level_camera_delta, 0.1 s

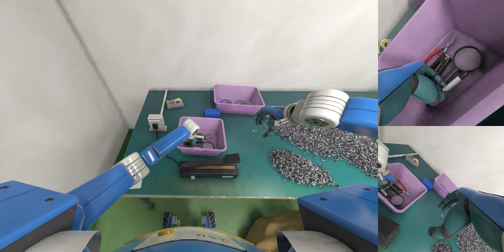R 298 393 330, -1 100 0, 0 0 100, 54, tips 15 12 124, 21 81 125, 4 82 125. L 23 708 436, -4 93 -37, -9 -37 -92, 9, tips 17 -36 123, 21 -60 125, 4 -61 125. Base. Head 0 49. Camera 756, 0 75 66, 100 0 0

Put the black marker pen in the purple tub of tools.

R500500500500500500501t500500500i500501500m500500500 L500513498500500500491t500491497i500506498m500502499 B500500500
